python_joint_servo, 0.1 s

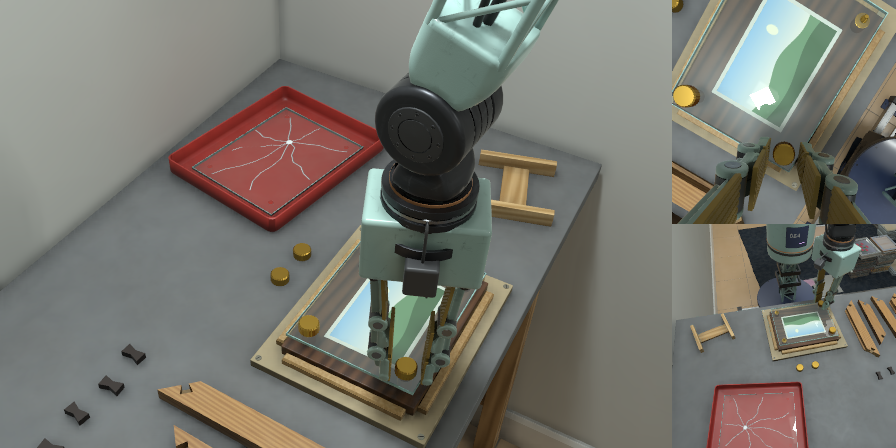R joints 4 39 124 0 17 -116, 654 -41 77, 0 0 -100, -92 -39 0, 34. Torso joints 168. Camera 456 507 808, 35 -65 -68, -87 -49 2
arm.servo_j([0.064, 0.683, 2.161, -0.008, 0.298, -2.025])
arm.gripper.move(0.034)
torso.move(0.168)

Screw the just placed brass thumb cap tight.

arm.servo_j([0.063, 0.682, 2.162, -0.009, 0.297, -2.382])
